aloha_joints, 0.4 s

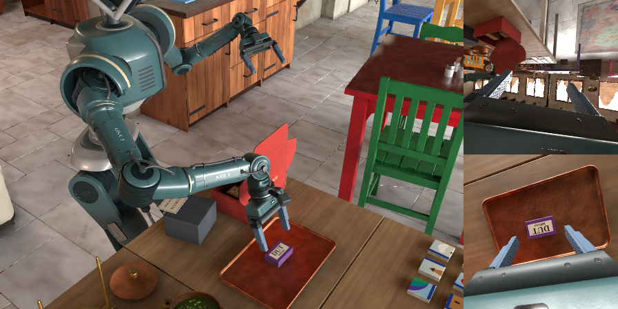R joints 61 52 -77 93 52 -75 -105, 531 -315 72, 30 -17 -94, -50 -87 0, 92. L joints 3 47 24 114 -84 80 -46, 442 323 285, 55 -69 -47, 82 56 13, 110. Torso joints 421. Base. Camera 564 -1231 942, -13 82 -56, 99 16 0
[0.061, 0.821, 0.426, 1.982, -1.468, 1.391, -0.811, 1.00, 1.068, 0.900, -1.343, 1.628, 0.915, -1.311, -1.831, 0.84, 0.421, 0.000, 0.000, 0.000]

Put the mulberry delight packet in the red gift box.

[0.061, 0.821, 0.427, 1.983, -1.467, 1.391, -0.812, 1.00, 1.029, 0.863, -1.358, 1.534, 0.890, -1.233, -1.866, 0.84, 0.421, 0.000, 0.000, 0.000]
